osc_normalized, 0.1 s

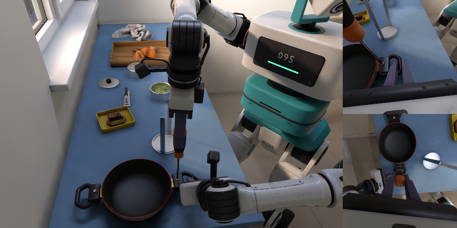R 542 -39 232, 0 -1 -100, -73 -68 0, 28. L 500 -12 44, -38 -60 -70, -85 53 0, 13. Base. Camera 856 266 660, -53 -57 -63, -74 67 2

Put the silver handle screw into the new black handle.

[-0.003, 0.000, 0.006, 0.005, 0.006, -0.326, 0.71, 0.000, 0.000, 0.000, 0.000, 0.000, 0.000, 1.00, 0.000, 0.000, 0.000]
